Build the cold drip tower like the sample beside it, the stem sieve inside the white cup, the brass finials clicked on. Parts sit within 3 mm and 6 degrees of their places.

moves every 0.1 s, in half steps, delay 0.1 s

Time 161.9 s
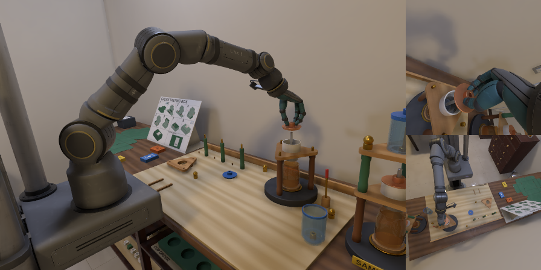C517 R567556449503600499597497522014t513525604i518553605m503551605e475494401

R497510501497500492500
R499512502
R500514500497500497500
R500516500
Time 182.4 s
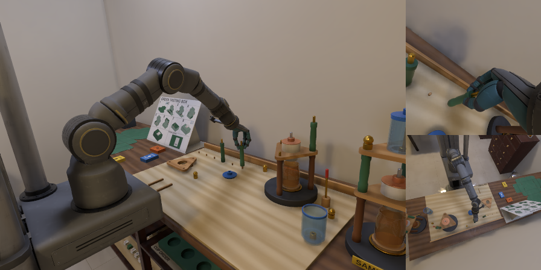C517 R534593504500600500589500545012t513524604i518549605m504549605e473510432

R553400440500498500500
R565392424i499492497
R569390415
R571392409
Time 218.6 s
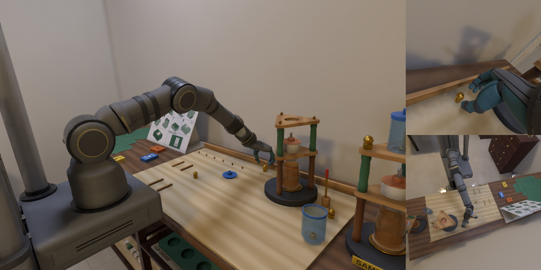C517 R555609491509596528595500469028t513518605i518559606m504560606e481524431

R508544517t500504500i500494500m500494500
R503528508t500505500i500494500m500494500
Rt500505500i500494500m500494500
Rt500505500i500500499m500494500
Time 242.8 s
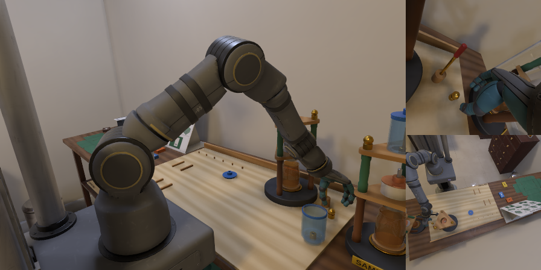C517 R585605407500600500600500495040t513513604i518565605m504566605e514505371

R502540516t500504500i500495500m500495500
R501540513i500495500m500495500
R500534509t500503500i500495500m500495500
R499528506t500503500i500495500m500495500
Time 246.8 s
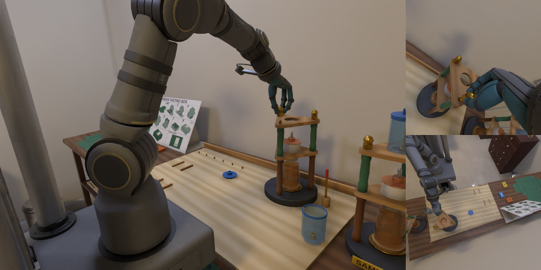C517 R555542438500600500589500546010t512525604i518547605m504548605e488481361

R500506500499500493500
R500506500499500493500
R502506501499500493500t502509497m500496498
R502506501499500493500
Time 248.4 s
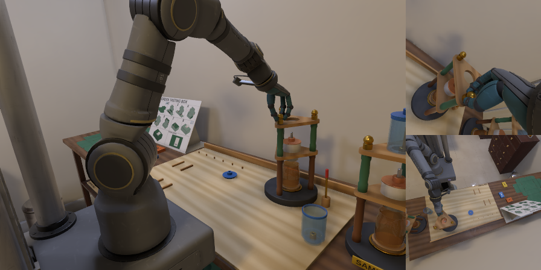C517 R555548438507600499588494546009t513526604i518547605m503548605e487480362

R500512500t502523491i499484492m500492496
R500518500t504533484i498478488m501488494
R501522498
R501528498m501488494
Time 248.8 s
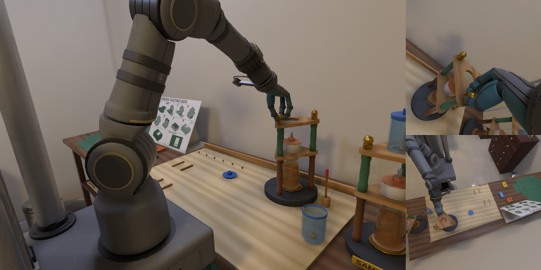C517 R555548438508600499588494546007t513527603i519545604m504548605e487480363

R503532499t505532483m500488494
R503532499
hold
hold
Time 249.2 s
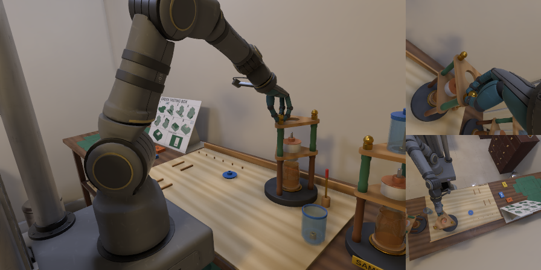C517 R555549438509600499588493546006t512528603i519546604m502548605e487480363

hold
hold
hold
R503510497t504527488i497482491m502488495
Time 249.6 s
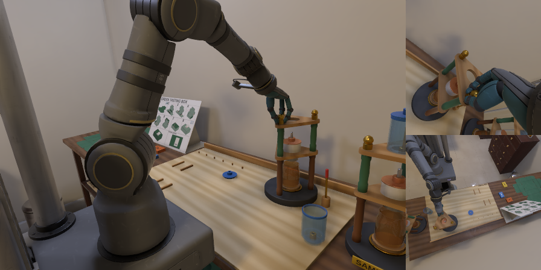C517 R555550438508600499588493546006t513529603i519545604m502549605e487481363

R503500497t502511497i499494498m501494498
R503498497t501499500i500501500m500499499
R503494499t501498500i500502500m500499499
R500478500t501497500i500503500m501500499e499498493
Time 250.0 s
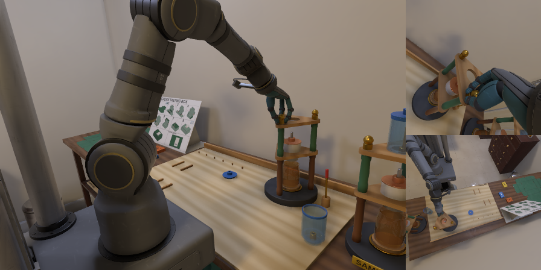C517 R555550438508600499588494546008t512528603i519545605m501551606e487481363

R500460500t501498500i500503500m501501499
R498444499t500496500i500506500m501504499
R497444497500502500500t500489501i499513501m500511500
R500462485502506501500t500484501i499518501m501515500
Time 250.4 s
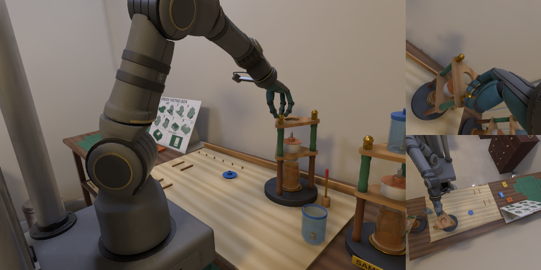C517 R555544438507600499589494546016t513524603i520551605m502554605e486480362

R506488468501512503500t500482501i499520500m501517500
R517520438501520503500t500482501i499519500m501517500
R522550411500526504500t500483500i499517500m501516500
R525574395500528504500t500490500
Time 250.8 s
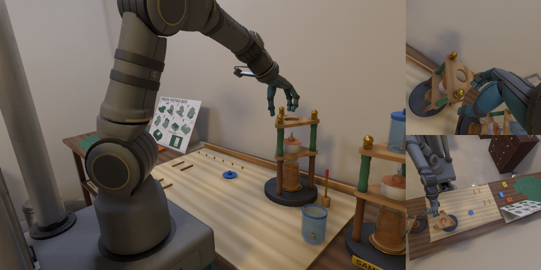C517 R555542434506600499591495542053t513506605i518572605m503572605e482479361

R522590392500530504500t500495500
R519600394501530503500
R514606396503530503500
R511610397503530503500
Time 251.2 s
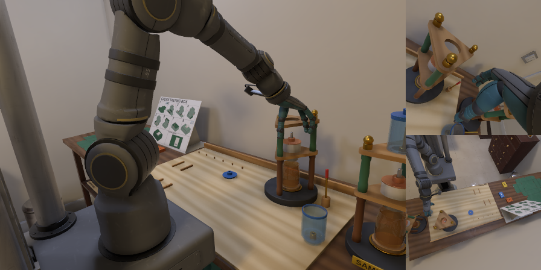C517 R559557416504600498597496525075t512495605i518583606m503583605e480478359

R511610397502530505500
R511610397502528505500e540514489
R510606399503528503500e545518487
R509596407501526503500
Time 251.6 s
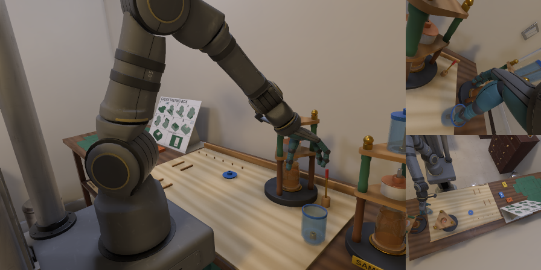C517 R561574400502600499600499509075t512495605i518583606m503583605e484479359

R506584419501522503500
R505564439501516503500
R504546456502512501500
R503526473500508500500
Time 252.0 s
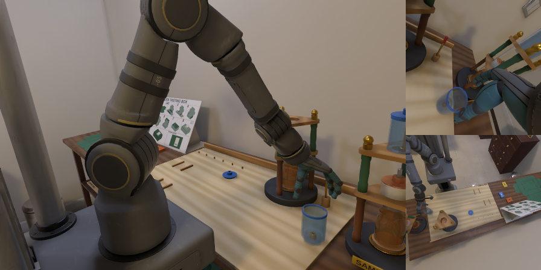C517 R562587388500600500600500498075t512495605i518583606m503583605e490482357

hold
hold
hold
hold
R503514508
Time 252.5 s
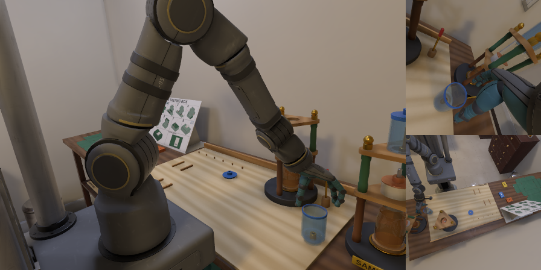C517 R562589385500600500600500495075t512495605i518583606m503583605e492483356

R502528516
R502546521
R502554521
R502550516
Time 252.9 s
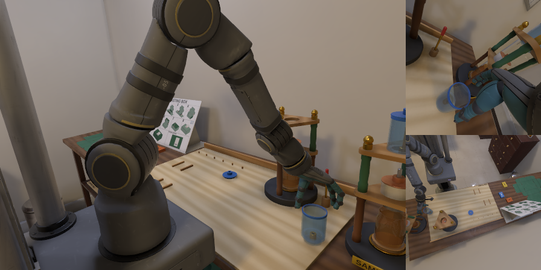C517 R562592387500600500600500495075t512495605i518583606m503583605e496485357

R501540512
R501524507
R501512503
hold
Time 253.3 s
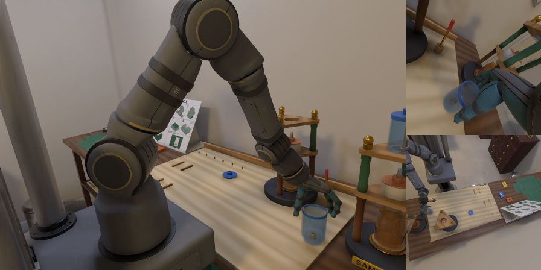C517 R563599389500600500600500495075t512495605i518583606m503583605e502489357

hold
hold
R500502500t500502500i500498500m500497500
Rt500508500i500493500m500491500
Rt500511500i500489500m500488500
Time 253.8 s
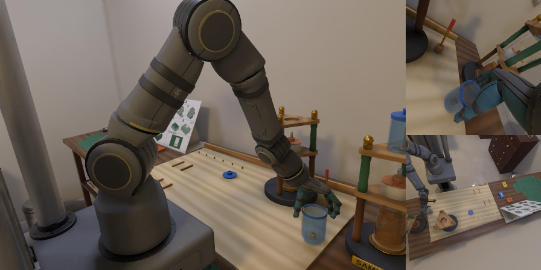C517 R563600389500600500600500495072t513497605i518581606m503581605e502489357

Rt500510499i500490499m500488500
Rt500509499i500490499m500490500
R500496500t500500499i500501500m501500500
R502478501t500507501i500499501m500500499
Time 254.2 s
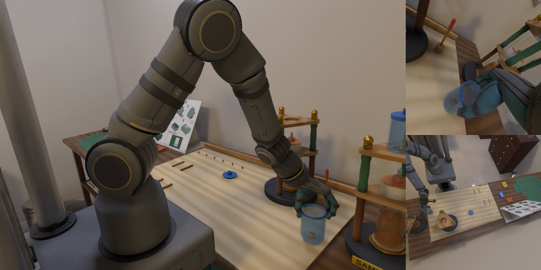C517 R563600389500600500600500495054t513504604i518571605m503571605e502490357

R501454503500498500500t500513500i500496500m500499499
R502420510500496500500t500514500i500493500m500496499
R502392521500492500500t501513499i500490499m500493499
R503372537500490500500t501513499m500492499
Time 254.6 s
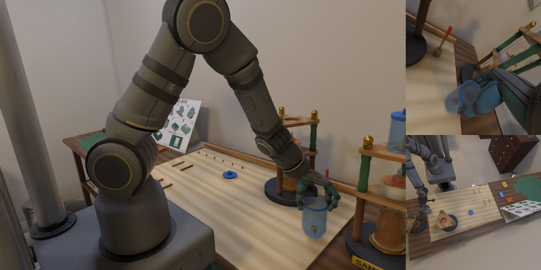C517 R563593390500600500600500496053t513507605i518572605m503572605e498486357

R505366553500486500500
R506366564500486500500t501514499
R509370572502484501500
R511374577502482501500e473490497
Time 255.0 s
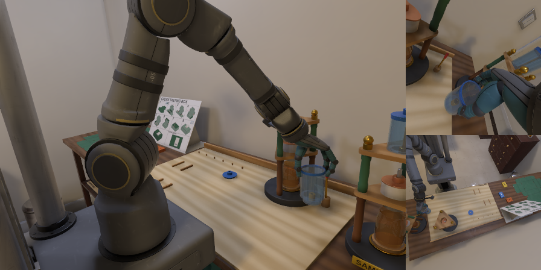C517 R564572397501600500600499502052t513506605i518571605m503571605e486480358

R515374579501482503500
R521374575499480502500
R525372572500480500500
R527372571500478500500
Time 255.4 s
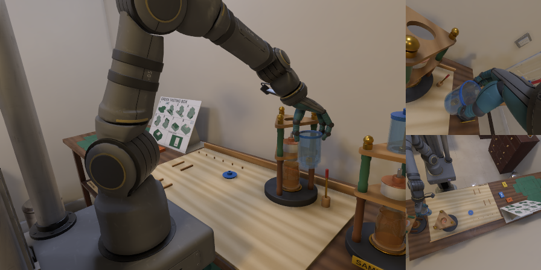C517 R566552409500600500599500512052t513506605i518571605m503571605e482479358

R528374574502476501500
R524384583502474501500
R517398595502472501500
R504426609500472500500
